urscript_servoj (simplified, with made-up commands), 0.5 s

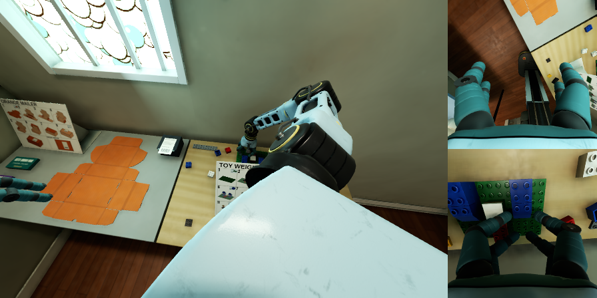R joints 23 80 -74 78 -85 37 145, 306 -534 839, 3 5 -100, 89 46 5, 33, tips 19 -24 130, 19 25 131, -19 13 127, -19 -13 127. L joints 111 42 -93 100 -73 98 -31, 458 152 1266, 0 0 -100, 0 -100 0, 112, tips 19 66 131, 19 -66 131, -19 -66 131, -19 66 131. Torso joints 871. Base. Head -52 54. Camera 99 -60 1562, 36 -46 -81, -79 -62 0
right: servoj([0.4092, 1.4025, -1.2909, 1.3660, -1.4844, 0.6538, 2.5302])
right: rq_move(179)
right: set_thumb([0.019, -0.024, 0.130])
right: set_index([0.019, 0.025, 0.131])
right: set_middle([-0.019, 0.013, 0.127])
right: set_ring([-0.019, -0.013, 0.127])
left: servoj([1.9395, 0.7289, -1.6297, 1.7513, -1.2655, 1.7048, -0.5355])
left: rq_move(0)
left: set_thumb([0.019, 0.066, 0.131])
left: set_index([0.019, -0.066, 0.131])
left: set_middle([-0.019, -0.066, 0.131])
left: set_ring([-0.019, 0.066, 0.131])
set_torso([0.871])
set_base([0.000, 0.000, 0.0000])
set_head([-0.9064, 0.9415])

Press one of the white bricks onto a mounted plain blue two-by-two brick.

right: servoj([0.4858, 1.4212, -1.2484, 1.5891, -1.7278, 0.8119, 2.4492])
right: rq_move(204)
right: set_thumb([0.019, -0.018, 0.129])
right: set_index([0.019, 0.016, 0.129])
right: set_middle([-0.019, 0.015, 0.129])
right: set_ring([-0.019, -0.015, 0.129])
left: servoj([1.9388, 0.7281, -1.6301, 1.7492, -1.2660, 1.7045, -0.5369])
set_base([0.000, 0.000, 0.0001])
set_head([-0.9040, 0.9408])
